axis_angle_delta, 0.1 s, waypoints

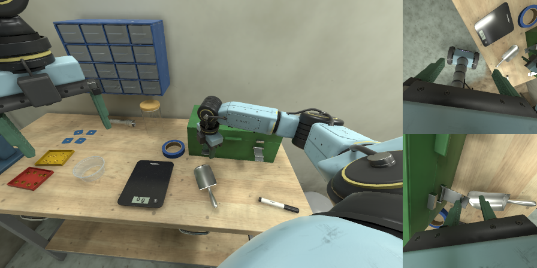R 445 -398 1008, 7 -7 -100, -98 20 -8, 42. L 421 -29 1299, 0 0 -100, 0 -100 0, 110. Camera 86 -56 1485, 60 -51 -61, -65 -76 0

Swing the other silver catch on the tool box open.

right position: -0.2 0.4 -1.0; rotation: -0.29 -0.38 -0.88 6.2
left position: 0.0 0.0 0.0
